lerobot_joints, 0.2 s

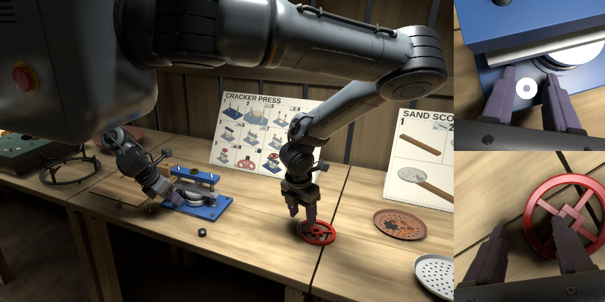R joints 74 58 -120 106 -43 -32 -26, 405 -346 38, 23 -10 -97, -40 -92 0, 50. L joints 65 27 -131 112 -1 -61 -73, 343 43 32, 52 -25 -82, -43 -90 0, 31. Torso joints 766. Base. Camera -368 -486 595, 82 40 -42, 43 -90 -2
{"right_j1.pos": 74.0, "right_j2.pos": 57.9, "right_j3.pos": -119.7, "right_j4.pos": 105.6, "right_j5.pos": -42.7, "right_j6.pos": -31.9, "right_j7.pos": -26.5, "right_grip.pos": 53, "left_j1.pos": 64.6, "left_j2.pos": 26.6, "left_j3.pos": -130.5, "left_j4.pos": 112.4, "left_j5.pos": -1.4, "left_j6.pos": -60.7, "left_j7.pos": -73.1, "left_grip.pos": 33, "t1.pos": 766.1, "forward.pos": 0.0, "left.pos": 0.0, "turn_left.pos": 0.0}

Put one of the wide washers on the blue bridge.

{"right_j1.pos": 74.0, "right_j2.pos": 57.9, "right_j3.pos": -119.7, "right_j4.pos": 105.6, "right_j5.pos": -42.8, "right_j6.pos": -31.9, "right_j7.pos": -26.5, "right_grip.pos": 53, "left_j1.pos": 64.5, "left_j2.pos": 26.7, "left_j3.pos": -130.4, "left_j4.pos": 112.2, "left_j5.pos": -1.4, "left_j6.pos": -60.6, "left_j7.pos": -73.2, "left_grip.pos": 0, "t1.pos": 765.8, "forward.pos": 0.1, "left.pos": 0.1, "turn_left.pos": 0.0}
